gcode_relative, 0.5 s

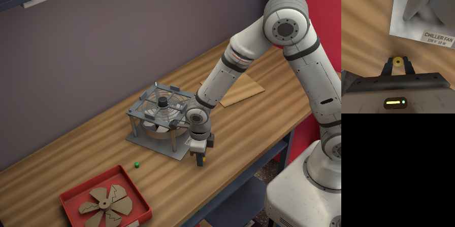R 397 235 14, 0 0 -100, 58 -82 0, 30. Camera -188 773 941, 60 -44 -66, -66 -75 -9

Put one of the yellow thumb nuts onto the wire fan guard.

G91 G1 X0.1 Y0.1 Z25.8 A0.0 B0.0 C6.5 S18.7
